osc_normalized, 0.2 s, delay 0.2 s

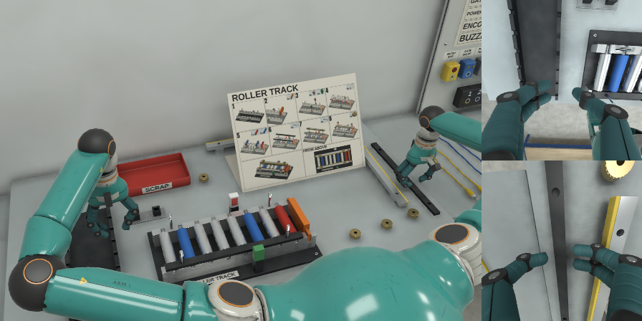R 510 -480 22, 1 1 -100, 0 100 1, 33, tips 0 -28 131, 12 23 131, -12 23 130. L 447 403 172, 0 0 -100, 0 -100 0, 31, tips 0 25 145, 12 -24 147, -12 -24 147. Base. Camera -404 377 1003, 75 -25 -62, -31 -95 0

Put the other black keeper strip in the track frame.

[0.031, -0.001, -0.004, 0.000, 0.000, 0.000, 0.51, 0.000, 0.000, 0.000, 0.000, 0.000, 0.000, 0.000, 0.000, 0.000, 0.000, 0.000, 0.000, 0.000, 0.000, 0.000, 0.50, 0.000, 0.000, 0.000, 0.000, 0.000, 0.000, 0.000, 0.000, 0.000, 0.000, 0.000, 0.000]
